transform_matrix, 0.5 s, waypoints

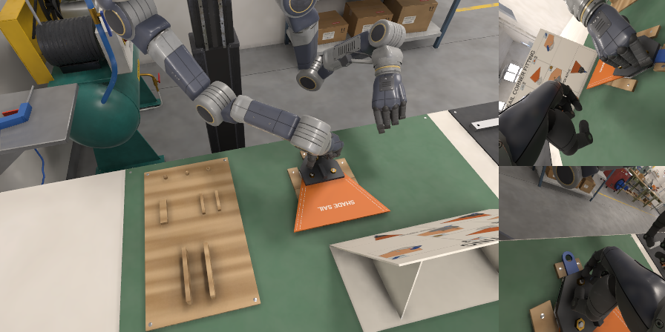R 397 204 13, -1 0 -100, -66 75 0, 9, tips 18 29 106, 18 64 108, 6 43 74, -10 40 66, -21 39 59. L 401 375 95, 34 17 -93, -83 52 -21, 9, tips 18 -30 106, 18 -64 108, 6 -43 74, -10 -40 66, -21 -39 60. Base. Camera 909 -79 699, -61 11 -78, 22 98 -3
right matrix: -0.750 -0.662 -0.006 0.397 -0.662 0.750 -0.003 0.204 0.007 0.002 -1.000 0.013; gripper: 0.009; thumb: 0.018 0.029 0.106; index: 0.018 0.064 0.108; middle: 0.006 0.043 0.074; ring: -0.010 0.040 0.066; little: -0.021 0.039 0.059
left matrix: -0.447 -0.828 0.338 0.401 -0.836 0.521 0.172 0.375 -0.319 -0.206 -0.925 0.095; gripper: 0.009; thumb: 0.018 -0.030 0.106; index: 0.018 -0.064 0.108; middle: 0.006 -0.043 0.074; ring: -0.010 -0.040 0.066; little: -0.021 -0.039 0.060
base: 0.000 0.000 0.000

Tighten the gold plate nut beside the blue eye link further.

right matrix: -0.778 -0.628 -0.006 0.396 -0.628 0.779 -0.004 0.204 0.007 0.001 -1.000 0.011; gripper: 0.000; thumb: 0.018 0.037 0.105; index: 0.019 0.056 0.106; ring: -0.010 0.040 0.065
left matrix: -0.447 -0.828 0.339 0.401 -0.836 0.521 0.172 0.375 -0.319 -0.206 -0.925 0.095; middle: 0.006 -0.043 0.073; little: -0.021 -0.039 0.059
